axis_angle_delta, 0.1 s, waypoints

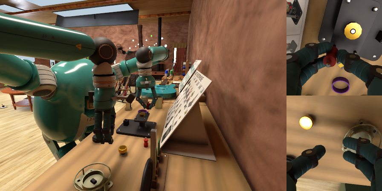R 443 -233 111, 0 0 -100, 43 -90 0, 25, tips 0 -22 146, 12 20 147, -12 20 147. L 422 59 110, 6 3 -100, -87 -49 -7, 7, tips 0 11 145, 12 -12 146, -12 -13 146. Base. Camera 710 -504 328, -47 85 -26, 88 48 -1

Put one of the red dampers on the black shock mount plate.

right position: 0.0 0.0 0.0; rotation: 0.00 -0.92 0.39 0.3; gripper: 2.4; thumb: 0.0 0.0 0.0; index: 0.0 -0.1 0.0; middle: 0.0 0.0 0.0
left position: 0.0 0.0 -0.3; rotation: 0.26 -0.86 0.43 1.1; gripper: 0.0; thumb: 0.0 -0.8 -0.3; index: 0.0 0.6 -0.2; middle: 0.0 0.5 -0.2
base: 0.0 0.0 0.0
